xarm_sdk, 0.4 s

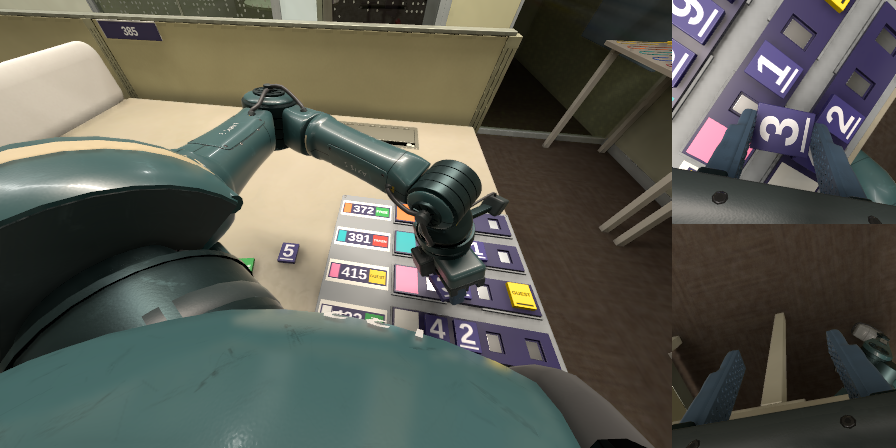R 551 -296 111, 1 -1 -100, -85 -53 0, 72. L 356 38 79, 20 -29 -94, -59 -80 12, 48. Base. Head 42 49. Camera 87 52 458, 48 44 -76, 67 -74 0
right.set_servo_cartesian([551.1, -295.7, 111.1, -179.9, -0.5, -58.0])
right.set_gripper_position(554)
left.set_servo_cartesian([356.4, 38.1, 78.6, 172.6, -18.9, -33.8])
left.set_gripper_position(368)
base.move(0.0, 0.0, 0.0)
head.move(42.2, 49.5)

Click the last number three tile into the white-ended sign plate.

right.set_servo_cartesian([551.0, -295.8, 110.9, -179.9, -0.4, -58.0])
left.set_servo_cartesian([348.7, -37.0, 75.7, 177.1, -25.7, -50.9])
left.set_gripper_position(290)
head.move(42.0, 49.4)
